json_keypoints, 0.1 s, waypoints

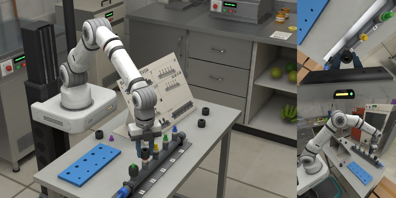R 627 -274 121, 0 0 -100, 65 76 0, 34. Camera 1303 -1326 987, -47 75 -46, 85 53 -1
{"arm": {"points": [627.2, -274.1, 241.4, 608.9, -294.5, 121.4, 644.4, -253.4, 121.3]}}

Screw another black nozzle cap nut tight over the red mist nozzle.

{"arm": {"points": [627.4, -274.7, 232.8, 612.0, -290.7, 112.8, 641.3, -257.2, 112.8]}}
